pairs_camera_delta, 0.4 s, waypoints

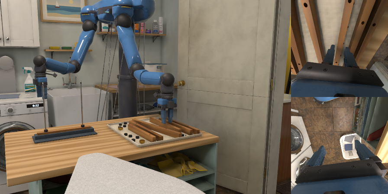R -662 -5 1693, 0 99 16, 62 12 -78, 94. L 116 129 1435, 0 99 16, 88 -8 47, 32. Base. Camera 1245, 0 -99 -16

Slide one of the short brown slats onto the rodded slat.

R: position x=+1 y=+1 z=+0 | L: position x=+0 y=+22 z=+3 rotation rx=-0.1 ry=+0.0 rz=-0.1 | base forward=+0 left=+0 turn_left=+0.0
